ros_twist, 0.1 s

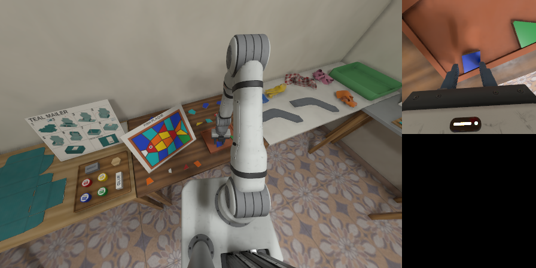R 438 -9 53, -4 0 -100, -9 -100 1, 41. Base. Camera -5 144 820, 56 -4 -83, -8 -100 0

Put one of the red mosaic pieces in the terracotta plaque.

twist: {linear: {x: -0.106, y: 0.173, z: 0.011}, angular: {x: 0.00, y: 0.00, z: -0.22}}
gripper: {position: 0.037}
cmd_vel: {linear: {x: 0.000, y: 0.000}, angular: {z: 0.00}}
